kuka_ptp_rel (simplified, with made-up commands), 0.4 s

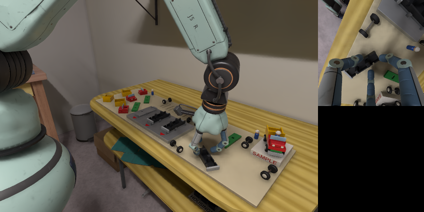R joints 37 38 107 30 36 -63, 400 -247 40, 11 19 -97, 99 0 11, 44, tips 0 -30 146, 26 15 147, -25 14 146. Torso joints 290. Base. Camera -1 -508 384, 59 69 -41, 75 -66 -2

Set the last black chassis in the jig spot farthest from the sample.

PTP_REL {A1 -0.08, A2 1.42, A3 -0.24, A4 0.86, A5 -1.02, A6 -0.97}
